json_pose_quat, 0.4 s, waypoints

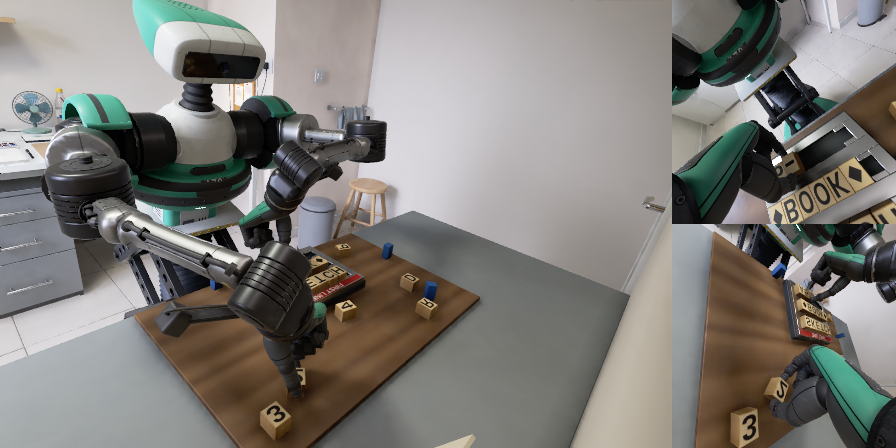R 638 -161 36, 22 14 -96, -76 64 -8, 17, tips 15 24 124, 15 68 126, 6 43 74, -10 40 66, -22 39 59. L 404 -22 58, 16 1 -99, 99 1 16, 14, tips 15 -26 124, 15 -66 125, 7 -45 62, -10 -42 56, -22 -42 51. Base. Camera 910 -423 429, -60 68 -41, 71 69 10
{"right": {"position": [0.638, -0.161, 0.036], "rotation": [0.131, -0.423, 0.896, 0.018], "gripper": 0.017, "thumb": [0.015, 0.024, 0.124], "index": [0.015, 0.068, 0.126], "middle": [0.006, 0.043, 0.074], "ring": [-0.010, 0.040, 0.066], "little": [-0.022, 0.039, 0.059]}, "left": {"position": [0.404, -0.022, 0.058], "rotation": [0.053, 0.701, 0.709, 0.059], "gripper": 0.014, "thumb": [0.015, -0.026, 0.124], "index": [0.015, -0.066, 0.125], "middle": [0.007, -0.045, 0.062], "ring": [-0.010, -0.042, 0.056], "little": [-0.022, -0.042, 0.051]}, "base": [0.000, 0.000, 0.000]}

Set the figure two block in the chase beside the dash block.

{"right": {"position": [0.638, -0.162, 0.034], "gripper": 0.001, "thumb": [0.016, 0.035, 0.123], "index": [0.017, 0.056, 0.123], "middle": [0.006, 0.043, 0.071], "ring": [-0.010, 0.040, 0.064], "little": [-0.021, 0.040, 0.057]}, "left": {"position": [0.407, -0.024, 0.053], "rotation": [0.017, 0.703, 0.711, 0.024], "gripper": 0.013, "thumb": [0.015, -0.025, 0.124], "index": [0.015, -0.067, 0.125], "ring": [-0.011, -0.043, 0.056], "little": [-0.021, -0.042, 0.051]}}
